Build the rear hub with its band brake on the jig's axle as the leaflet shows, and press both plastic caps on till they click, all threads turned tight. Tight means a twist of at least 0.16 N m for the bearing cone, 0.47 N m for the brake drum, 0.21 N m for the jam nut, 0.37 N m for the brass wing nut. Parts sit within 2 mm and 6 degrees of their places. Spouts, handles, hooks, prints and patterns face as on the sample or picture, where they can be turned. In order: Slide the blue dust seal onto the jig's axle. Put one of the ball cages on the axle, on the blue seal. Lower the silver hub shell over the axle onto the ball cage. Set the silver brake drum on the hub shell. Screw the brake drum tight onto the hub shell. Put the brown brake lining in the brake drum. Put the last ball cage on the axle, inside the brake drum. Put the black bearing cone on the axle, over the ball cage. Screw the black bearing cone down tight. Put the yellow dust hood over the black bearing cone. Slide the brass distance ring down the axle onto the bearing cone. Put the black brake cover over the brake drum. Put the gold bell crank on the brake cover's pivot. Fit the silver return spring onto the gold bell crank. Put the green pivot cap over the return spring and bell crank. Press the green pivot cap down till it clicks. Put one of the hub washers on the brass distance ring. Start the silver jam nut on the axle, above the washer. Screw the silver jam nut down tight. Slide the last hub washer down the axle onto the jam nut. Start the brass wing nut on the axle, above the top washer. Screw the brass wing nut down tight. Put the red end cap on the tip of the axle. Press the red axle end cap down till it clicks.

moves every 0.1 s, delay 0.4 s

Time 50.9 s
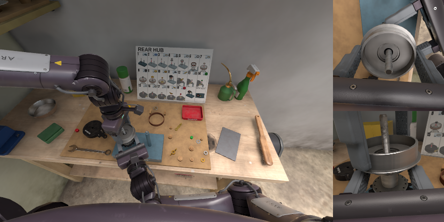C551 R456626320455500590590500545055e561621259 L458621318501600500466500406079e397522287

L501500499500516501500
L500500499500506501500
hold
L501500499500500500500
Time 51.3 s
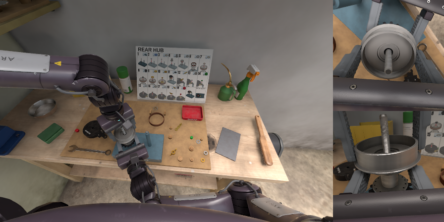C551 R456626320456500590590500544055e561621259 L458621318501600500416501446079e397521287

hold
hold
hold
hold
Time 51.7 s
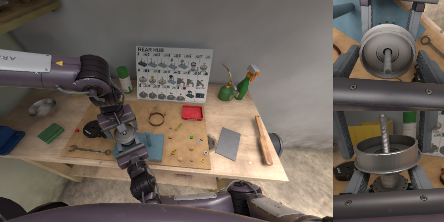C551 R457626320455500590590500545055e561621259 L458621318500600500411500455090e397521287

L501499499500486500500
L501499499500471500500
L501499499500460500500e500503501
L501499499500453501500
L501499499500450501500
L501499499500449500500
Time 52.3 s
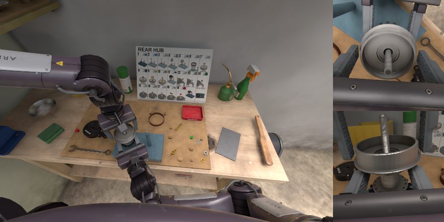C551 R457626320455500590590500545055e561621259 L458621318500600500418500442090e397522288

L501499499500449500500e498505501
L501500498500449500500
L501499499500449500500
L501499499500449500500e499504501
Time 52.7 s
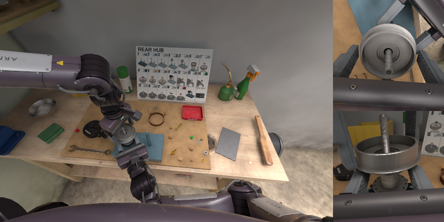C551 R457626320455500590590500545055e561621259 L458621318500600499475499403090e396524288

L501500498500449501500
L501499498500449501500
L501499499500449500500
L501499499500449500500e499504501
